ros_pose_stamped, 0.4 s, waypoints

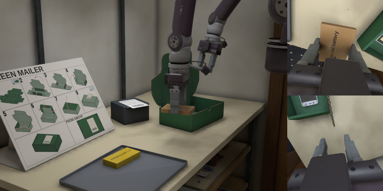R 548 -188 180, 8 27 -96, 100 -1 8, 44. L 393 233 121, 0 1 -100, 33 -95 -1, 69. Base. Camera -277 1191 455, 63 -74 -24, -76 -65 0
right_pose: {position: {x: 0.5482, y: -0.1880, z: 0.1797}, orientation: {x: -0.699, y: -0.701, z: -0.126, w: 0.070}}
right_gripper: {position: 0.0439}
left_pose: {position: {x: 0.3931, y: 0.2330, z: 0.1207}, orientation: {x: -0.986, y: -0.165, z: 0.001, w: 0.005}}
left_gripper: {position: 0.0689}
base: {forward: 0.0000, left: 0.0000, turn_left: 0.000}

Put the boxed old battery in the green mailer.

right_pose: {position: {x: 0.5480, y: -0.1885, z: 0.1796}, orientation: {x: -0.699, y: -0.701, z: -0.126, w: 0.071}}
left_pose: {position: {x: 0.4435, y: 0.0821, z: 0.1200}, orientation: {x: -0.998, y: -0.066, z: 0.001, w: 0.002}}
left_gripper: {position: 0.0591}
base: {forward: -0.0001, left: 0.0000, turn_left: 0.000}
